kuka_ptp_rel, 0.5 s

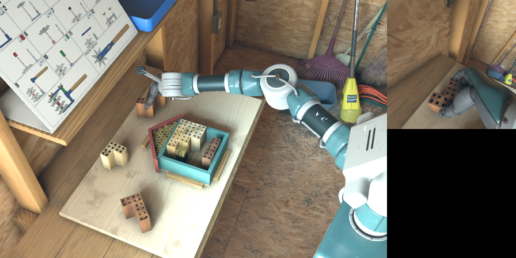R joints 93 26 -116 48 -117 51 -64, 818 -267 88, 44 21 -87, 43 -90 0, 57, tips 15 -3 125, 15 95 126, 6 44 68, -10 40 61, -21 40 55. Torso joints 668. Base. Camera 116 481 1077, 38 -54 -75, -82 -57 -1

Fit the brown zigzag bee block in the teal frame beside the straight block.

PTP_REL {A1 6.42, A2 6.04, A3 -0.76, A4 14.81, A5 -2.62, A6 6.18, A7 5.58}
GRIP(42.7)
SET_middle({middle_x 0.0, middle_y 0.1, middle_z -4.3})
SET_ring({ring_x 0.1, ring_y 1.0, ring_z -2.5})
SET_little({little_x -0.8, little_y 0.9, little_z -3.5})
